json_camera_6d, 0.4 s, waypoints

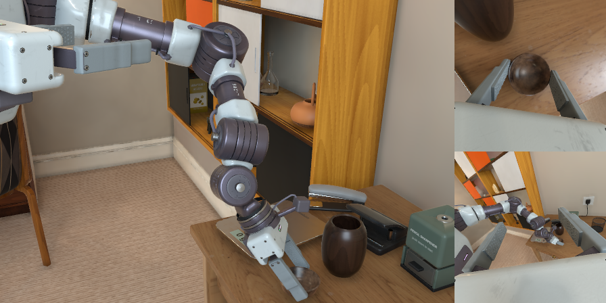R -135 -114 497, 54 -25 80, 83 26 -48, 104. L 138 238 870, 56 80 21, -20 38 -91, 74. Camera 582, 0 -92 -38
{"right": {"position": [-0.135, -0.114, 0.497], "rotation": [0.087, -0.930, -0.356, 0.834, 0.263, -0.484], "gripper": 0.104}, "left": {"position": [0.138, 0.238, 0.870], "rotation": [0.802, -0.470, -0.369, -0.197, 0.375, -0.906], "gripper": 0.074}}

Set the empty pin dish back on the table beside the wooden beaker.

{"right": {"position": [-0.135, -0.114, 0.497], "rotation": [0.086, -0.931, -0.356, 0.835, 0.262, -0.485], "gripper": 0.104}, "left": {"position": [0.138, 0.240, 0.871], "rotation": [0.810, -0.466, -0.356, -0.188, 0.369, -0.910], "gripper": 0.065}}
